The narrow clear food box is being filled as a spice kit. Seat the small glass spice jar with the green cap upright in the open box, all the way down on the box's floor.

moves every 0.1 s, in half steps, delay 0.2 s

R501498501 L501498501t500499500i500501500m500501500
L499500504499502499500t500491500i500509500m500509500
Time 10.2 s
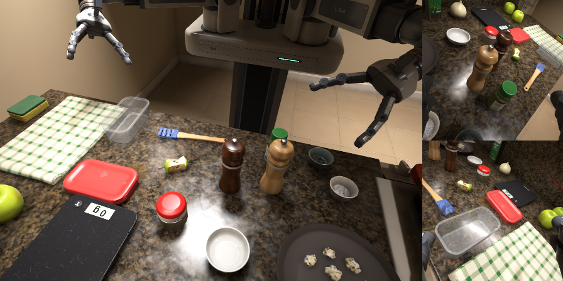C542 R425573421530546417423461450126t500425646i512574647m488574647e430546480 L569574359418553477457471585126t500575645i512426647m488426647e613543398

L496504510497504497500t500488500i500512500m500512500
L495508511496506496500t500489500i500511500m500511500
L495508511494506495500t500491500i500511500m500511500
L495506511494506495500t500493500i500511500m500511500
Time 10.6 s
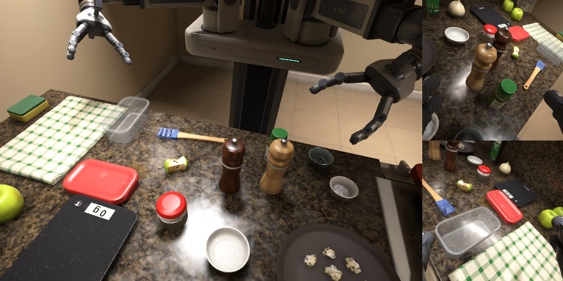C542 R426573421530546417423461450126t500425646i512574647m488574647e431546480 L568575361419554478458473587110t500564646i512437647m488437647e612543399

L496506510494506495500t500494500i500511500m500511500
L497506509496508496500t500494500i500511500m500511500
L497504509496508496500t500494500i500504500m500504500
L496504510494506495500t500493500i500504500m500504500
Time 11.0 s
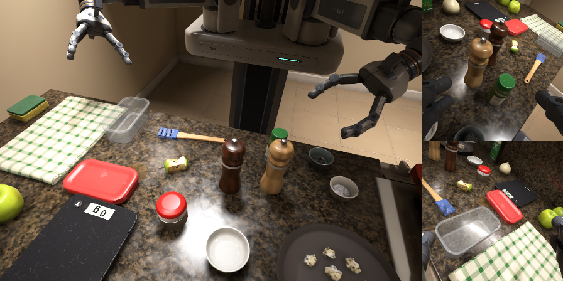C542 R426573421530546417423461450126t500425646i512574647m488574647e431546480 L567577363420556480462478590090t500556646i512449647m488449647e611544400

L495504509494506495500i500500499m500500499
L495504509494508495500t500497500i500506500m500506500
L496504507494508495500i500502500m500502500
L496504507494506495500i500502500m500502500
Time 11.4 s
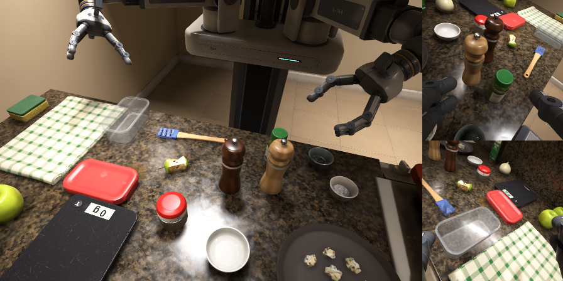C542 R426573421530546417423461450126t500425646i512574647m488574647e431546480 L566578364421558481466484593080t500550646i512453646m488453646e609544401

L496506507494506495500t500490500i500507500m500507500
L496506507494506495500t500497500i500499500m500499500
L496504507494508495500
L496504507494508495500
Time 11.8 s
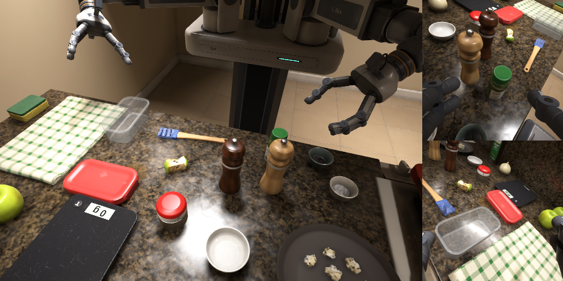C542 R426573421530546417423461450126t500425646i512574647m488574647e431546480 L565580366423561482470489595069t500544646i512458647m488458647e608544402

L495506509494506495500
L493506507496506496500
L493506507496508496500
L492508506494508495500
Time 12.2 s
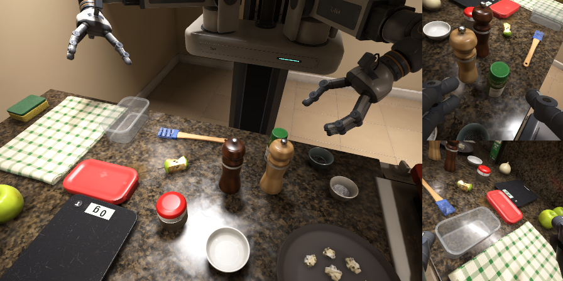C542 R426573421530546417423461450126t500425646i512574647m488574647e431546480 L563582367424563484475494597075t500547646i512454647m488454647e606544402

L492508506493506496500
L490510505496504496500
L486512503496504496500
L487510502
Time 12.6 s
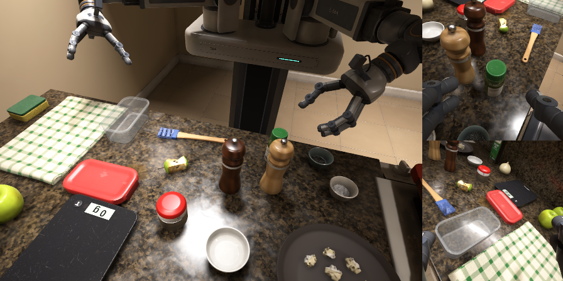C542 R426573421530546417423461450126t500425646i512574647m488574647e431546480 L561584368426565485479499598075t500547646i512454647m488454647e604545403

hold
hold
hold
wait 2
L501496501
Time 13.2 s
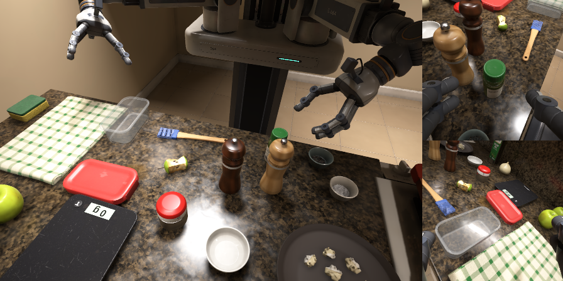C542 R426573421531546417423461450126t500425646i512574647m488574647e431546480 L560586368426566485480500598075t500547646i512454647m488454647e602546403

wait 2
Li500501500m500501500
L490508499t500496500i500505500m500505500
L479518496
L466530492i500505500m500505500
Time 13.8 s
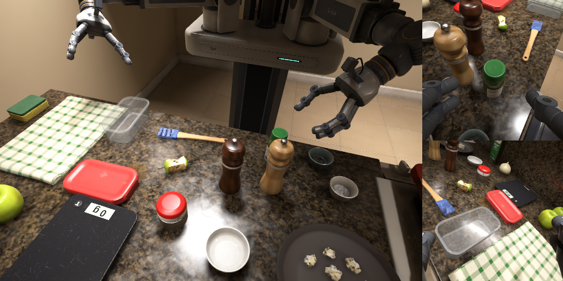C542 R426573421531546417423461450126t500425646i512574647m488574647e431546480 L559586368426566485480500598075t500547646i512454647m488454647e602547403

L457538493t500496500i500505500m500505500
L457540493t500496500i500505500m500505500
L463534493500500500500t500496500i500505500m500505500
L472524495t500495500i500505500m500505500
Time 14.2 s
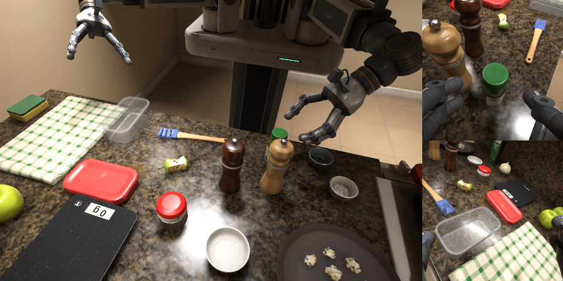C542 R426573421530546417423461450126t500425646i512574647m488574647e431546480 L551593367426566485480500598064t500542646i512460647m488460647e595553401

L480514498t500495500i500505500m500505500
L490506499t500495500i500505500m500505500
Lt500494500i500505500m500505500
Lt500494500i500505500m500505500
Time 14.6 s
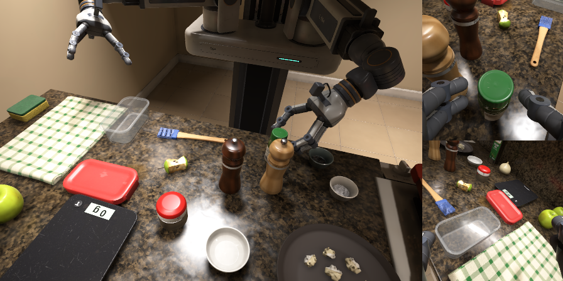C542 R426573421530546417423461450126t500425646i512574647m488574647e431546480 L546598366426566485481500598054t500536646i512466647m488466647e591556400

Lt500494500i500505500m500505500
Lt500494500i500505500m500505500
Lt500494500i500505500m500505500
Lt500494500i500505500m500505500
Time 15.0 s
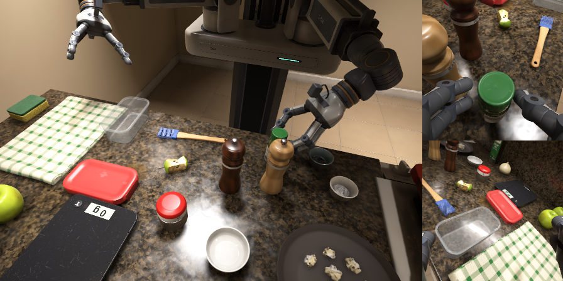C542 R426573421530546417423461450126t500425646i512574647m488574647e431546480 L546598366426566485480500598042t500530646i512471647m488471647e591556400

Lt500498499i500505500m500505500
Li500501500m500505500
Lt500495498i500503499m500502499
Lt500488497i500506498m500504498
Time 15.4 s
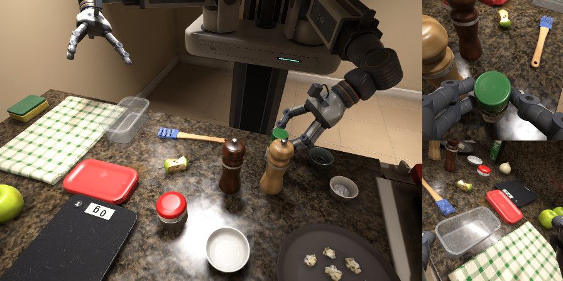C542 R426573421531546417423461450126t500425646i512574647m488574647e431546480 L546598366426566485480500598035t500527646i512475647m488476647e591556400

Lt500484495i500510497m500508497
Lt500484495i500511497m500510497
L501494501t500486496i500512497
L501480501
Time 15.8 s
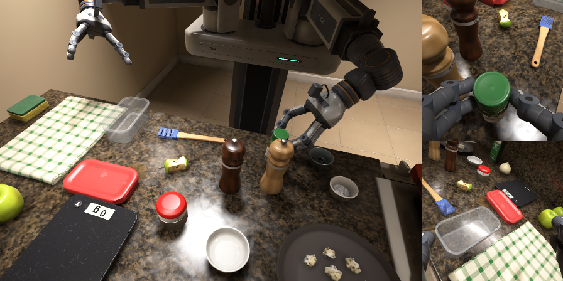C542 R426573421531546417423461450126t500425646i512574647m488574647e431546480 L546598366426566485480500598032t500524645i512474647m488476646e591556400

L500462503
L493440504i500513496
L482422508
L462416514
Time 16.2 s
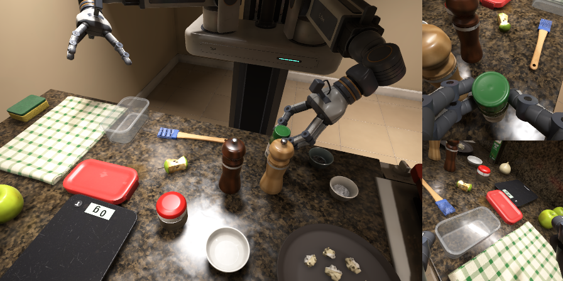C542 R426573421531546417423461450126t500425646i512574647m488574647e431546480 L545593366426566485480500598031t500524645i512474647m488477646e591550400

L441420521
L423434526
L412450529
L406466532
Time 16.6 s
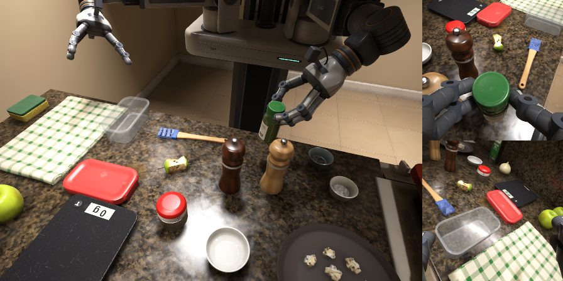C542 R426573421530546417423461450126t500425646i512574647m488574647e431546480 L535576369426566485480500598031t500524645i512474647m488477646e581538404

L403476532
L402484531
L400490532
L402494534
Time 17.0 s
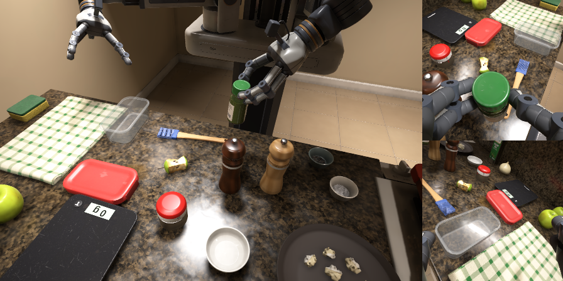C542 R426573421530546417423461450126t500425646i512574647m488574647e431546480 L514570376426566485480500598031t500524645i512474647m488477646e565534409

L402496534
L402498534
L402498534
L400496532
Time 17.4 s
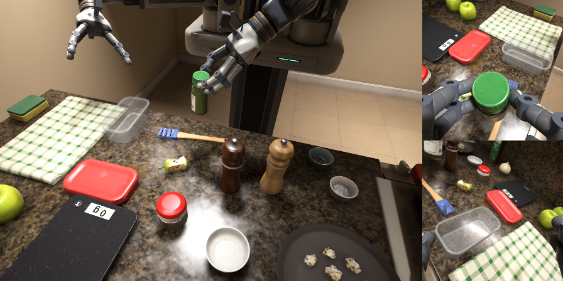C542 R425573421530546417423461450126t500425646i512574647m488574647e431546480 L492569383426566485480500598031t500524645i512474647m488477646e548533414

L400496532
L403498532
L403500532
L405506531
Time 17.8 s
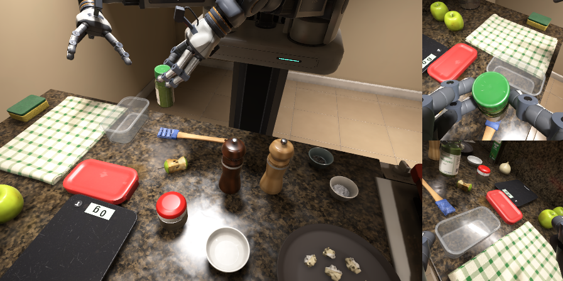C542 R425573421530546417423461450126t500425646i512574647m488574647e431546480 L470569390427566485480500598031t500524645i512474647m488477646e529533418

L410512531
L426520526
L444524519
L468526511
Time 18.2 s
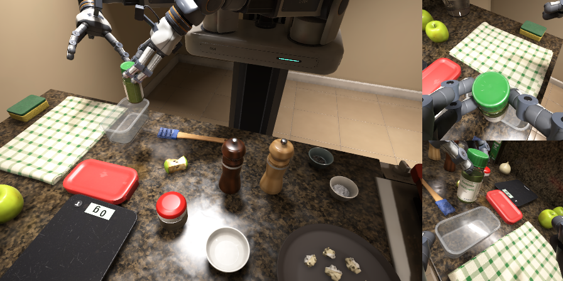C542 R425573421530546417423461450126t500425646i512574647m488574647e431546480 L449572396427566485480500598031t500524645i512474647m488477646e512535422

L487522507
L499512504
hold
hold
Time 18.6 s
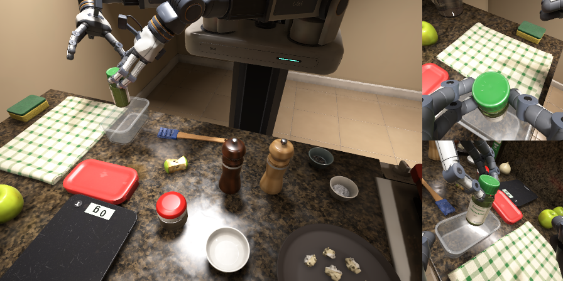C542 R425573421531546417423461450126t500425646i512574647m488574647e431546480 L443578399426566485480500598031t500524645i512474647m488477646e508539423

hold
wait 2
L503494500
hold
hold
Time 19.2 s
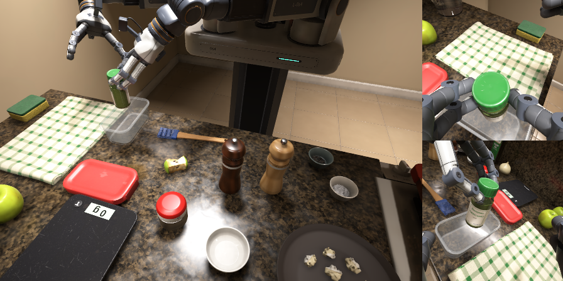C542 R425573421531546417423461450126t500425646i512574647m488574647e431546480 L443578399426566485481500598031t500524645i512474647m488477646e508539423

hold
L502508504494500500500
L502520507489500497500
L503534508486500495500
L503544506484500493500
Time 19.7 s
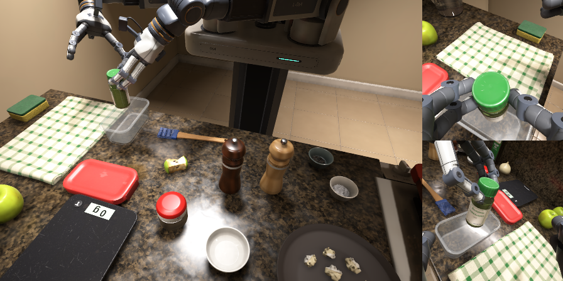C542 R425573421531546417423461450126t500425646i512574647m488574647e431546480 L443579399427566484481503598031t500524645i512474647m488477646e508541425

L501552501t500488497m500510497
L501554501496500499500
L501546501
L501534501
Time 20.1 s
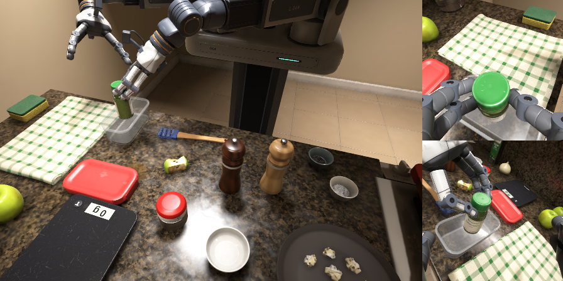C542 R425573421531546417423461450126t500425646i512574647m488574647e431546480 L443590399429567478481512597031t500524645i512475647m488477646e507550427

L501524501
L501514501
L501506501
hold
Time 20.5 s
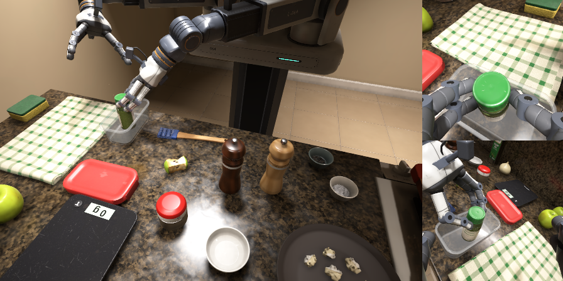C542 R425573421531546417423461450126t500425646i512574647m488574647e431546480 L443598400429567478481512597031t500524646i512475647m488477646e507555428

hold
Lt500494498i500506498m500505499
L504498501t500501500i500501500m500501500
Lt500502500i500499500m500498500
L501498501t500503500i500497500m500497500
Lt500503500i500496500m500496500
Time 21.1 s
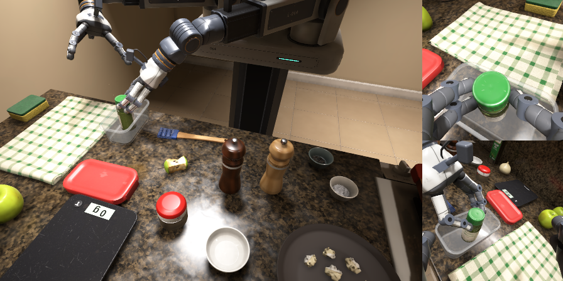C542 R425573421531546417423461450126t500425646i512574647m488574647e431546480 L443598400429567477481512597033t500526646i512474647m488477646e507555428

L503494503t500508500i500492500m500492500
L513486504t500515500i500485500m500484500
L524474506t500522500i500479500m500478500
L537454510t500520500i500481500m500480500
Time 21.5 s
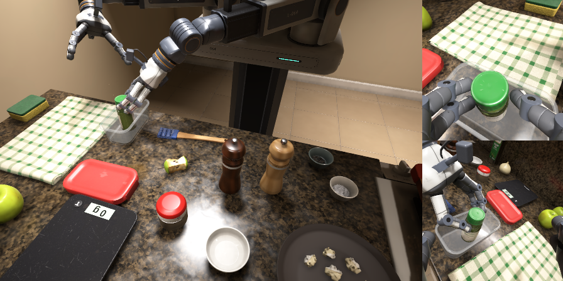C542 R425573421531546417423461450126t500425646i512574647m488574647e431546480 L443597400429567478481512597044t500531646i512468647m488471646e508554428

L544438514i500489500
L549428516m500493500
L549424516
L540430513
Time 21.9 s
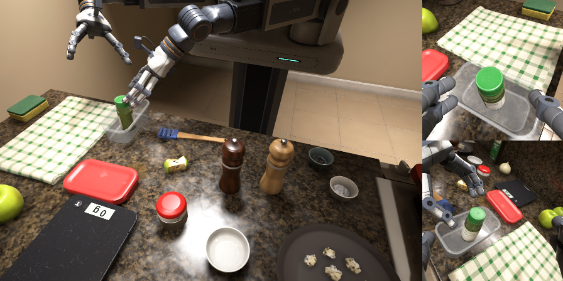C542 R425573421531546417423461450126t500425646i512574647m488574647e431546480 L451587402429567478481512597086t500552646i512449647m488450647e516545431

L530442509
L521456506
L514470505
L509484503
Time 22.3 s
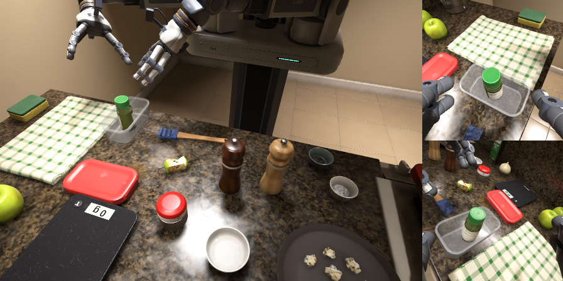C542 R425573421531546417423461450126t500425646i512574647m488574647e431546480 L458573405429567478481512597088t500553646i512449647m488448647e523535433

hold
hold
hold
hold
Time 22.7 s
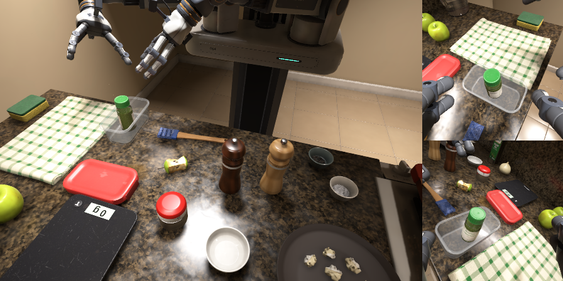C542 R425573421531546417423461450126t500425646i512574647m488574647e431546480 L460571405429567478481512597088t500553646i512449647m488448647e523534434

hold
L500498500
hold
hold
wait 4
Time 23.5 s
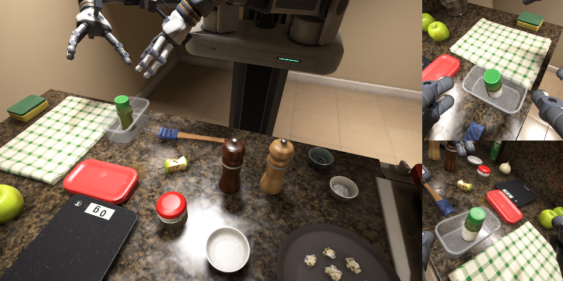C542 R425573421531546417423461450126t500425646i512574647m488574647e431546480 L459571405429567478481512597088t500553646i512449647m488448647e523534434

hold
hold
hold
hold
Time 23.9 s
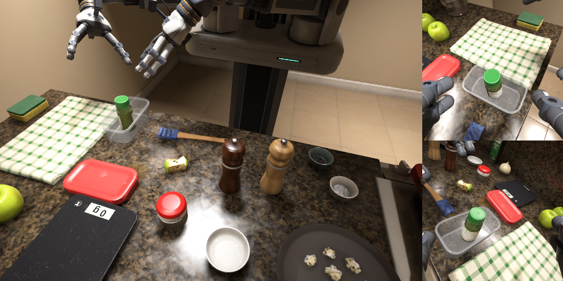C542 R425573421531546417423461450126t500425646i512574647m488574647e431546480 L459571405429567478481512597088t500553646i512449647m488448647e523534434

done
